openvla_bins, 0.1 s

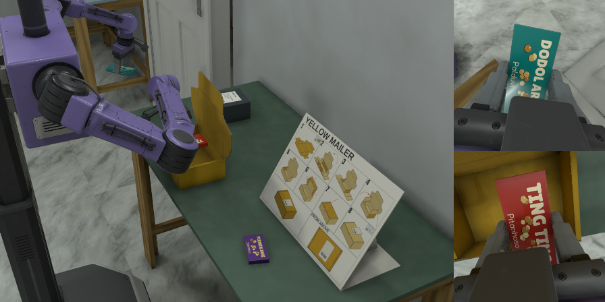R -131 -29 1780, 25 74 62, 39 51 -77, 57. L -440 -350 2363, -22 74 64, 45 -50 74, 54. Base. Camera 1091, -1 -83 -56

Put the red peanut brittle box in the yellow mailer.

132 134 134 128 127 127 150 128 128 128 128 128 128 144 128 128 128
